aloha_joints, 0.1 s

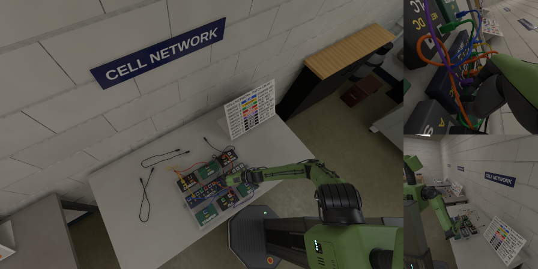R joints -29 30 100 -13 -13, 383 -347 919, 45 -43 -78, 83 53 18, 9, tips 15 30 124, 15 64 126, 6 44 74, -10 40 66. Torso joints 910. Base. Camera 541 -81 2116, -1 -42 -91, -100 -3 2
[-0.498, 0.527, 1.751, -0.234, -0.222, 0.09, 0.015, 0.030, 0.124, 0.015, 0.064, 0.126, 0.006, 0.044, 0.074, -0.010, 0.040, 0.066, 0.910, 0.000, 0.000, 0.000]

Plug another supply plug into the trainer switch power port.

[-0.487, 0.517, 1.768, -0.293, -0.262, 0.10, 0.015, 0.030, 0.124, 0.015, 0.064, 0.126, 0.006, 0.044, 0.075, -0.010, 0.040, 0.067, 0.910, 0.000, 0.000, 0.000]
